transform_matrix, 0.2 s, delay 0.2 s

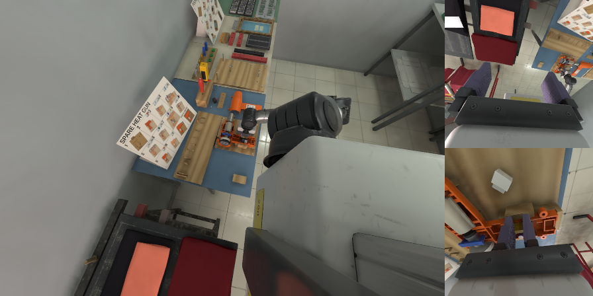R 108 -469 919, 0 1 -100, -100 8 0, 17. L 454 118 1521, 0 0 -100, 0 -100 0, 94. Base. Head -80 69. Camera 170 -55 1711, 6 -36 -93, -98 -17 0
right matrix: -0.075 -0.997 0.000 0.108 -0.997 0.075 0.014 -0.469 -0.014 0.001 -1.000 0.919; gripper: 0.017
left matrix: 1.000 0.000 0.000 0.454 0.000 -1.000 0.000 0.118 0.000 0.000 -1.000 1.521; gripper: 0.094
base: 0.000 0.000 0.000
head: -1.396 1.199

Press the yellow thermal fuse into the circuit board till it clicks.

right matrix: -0.077 -0.997 0.000 0.105 -0.997 0.077 0.008 -0.469 -0.008 0.001 -1.000 0.917; gripper: 0.000
head: -1.394 1.198
